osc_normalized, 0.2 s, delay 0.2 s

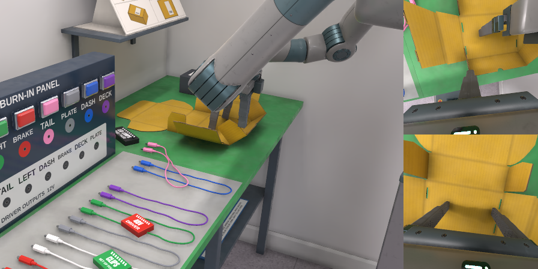R 589 -154 16, 14 3 -99, 21 -98 0, 127. L 437 -44 88, 10 -16 -98, 20 -96 18, 0. Base. Camera -193 1144 629, 50 -77 -40, -82 -57 7

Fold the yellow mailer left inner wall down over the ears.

[0.000, 0.000, 0.000, 0.000, 0.000, 0.000, -1.00, 0.119, 0.026, -0.060, 0.000, 0.000, 0.000, 1.00, 0.000, 0.000, 0.000]
